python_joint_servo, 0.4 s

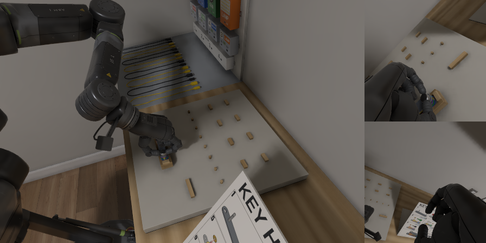R joints 134 7 -67 92 -82 113 -93, 298 46 563, 0 0 -100, 100 0 0, 11, tips 18 29 106, 17 65 108, 6 44 74, -10 40 66, -21 39 60. L joints 68 47 -99 130 25 -84 97, 370 151 66, 0 1 -100, -100 -9 0, 5, tips 19 -33 106, 18 -61 108, 7 -45 70, -9 -41 63, -22 -40 57. Torso joints 378. Base. Camera 472 -204 533, -8 71 -70, 99 -1 -12
right.servo_j([2.342, 0.126, -1.177, 1.597, -1.425, 1.976, -1.617])
right.gripper.move(0.011)
right.move_thumb(0.018, 0.029, 0.106)
right.move_index(0.017, 0.065, 0.108)
right.move_middle(0.006, 0.044, 0.074)
right.move_ring(-0.010, 0.040, 0.066)
right.move_little(-0.021, 0.039, 0.060)
left.servo_j([1.190, 0.822, -1.730, 2.276, 0.435, -1.475, 1.688])
left.gripper.move(0.005)
left.move_thumb(0.019, -0.033, 0.106)
left.move_index(0.018, -0.061, 0.108)
left.move_middle(0.007, -0.045, 0.070)
left.move_ring(-0.009, -0.041, 0.063)
left.move_little(-0.022, -0.040, 0.057)
torso.move(0.378)
base.move(0.000, 0.000, 0.000)

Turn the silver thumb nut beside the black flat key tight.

right.move_thumb(0.018, 0.028, 0.106)
right.move_middle(0.006, 0.044, 0.075)
right.move_ring(-0.010, 0.041, 0.066)
right.move_little(-0.020, 0.039, 0.060)
left.gripper.move(0.000)
left.move_thumb(0.017, -0.040, 0.104)
left.move_index(0.020, -0.054, 0.105)
left.move_middle(0.007, -0.045, 0.069)
left.move_ring(-0.009, -0.041, 0.062)
left.move_little(-0.021, -0.040, 0.057)
